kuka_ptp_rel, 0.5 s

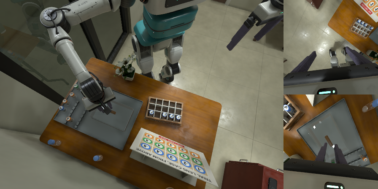R joints 58 85 -69 98 -94 79 5, 384 -503 108, 0 0 -100, 13 -99 0, 32. L joints 106 32 -74 97 -72 112 -109, 420 133 379, 0 0 -100, 0 -100 0, 128. Torso joints 366. Base. Camera 652 -419 852, -34 15 -93, 38 93 1

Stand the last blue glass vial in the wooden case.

R: PTP_REL {A1 -4.17, A2 9.17, A3 -1.51, A4 -11.35, A5 8.36, A6 -5.90, A7 -16.23}
